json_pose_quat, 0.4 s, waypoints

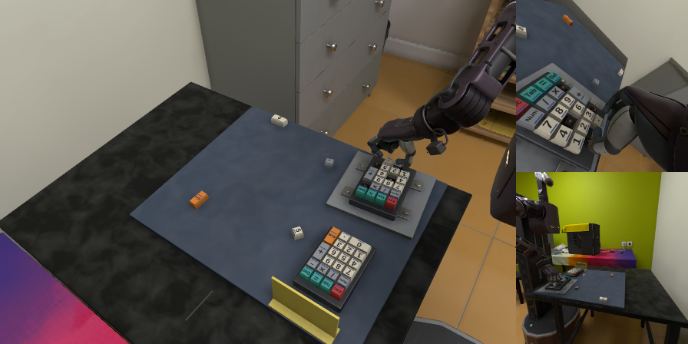R 290 -269 60, -1 0 -100, 100 -4 -1, 16, tips 14 19 91, 14 59 91, 5 36 62, -8 34 55, -17 33 50. Base. Camera 152 353 665, 43 -54 -72, -82 -56 -6
{"arm": {"position": [0.290, -0.269, 0.060], "rotation": [0.004, -0.722, -0.692, 0.003], "gripper": 0.016, "thumb": [0.014, 0.019, 0.091], "index": [0.014, 0.059, 0.091], "middle": [0.005, 0.036, 0.062], "ring": [-0.008, 0.034, 0.055], "little": [-0.017, 0.033, 0.050]}, "base": [0.000, 0.000, 0.000]}

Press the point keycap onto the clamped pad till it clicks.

{"arm": {"position": [0.291, -0.269, 0.054], "gripper": 0.009, "thumb": [0.014, 0.024, 0.091], "index": [0.014, 0.056, 0.091]}}
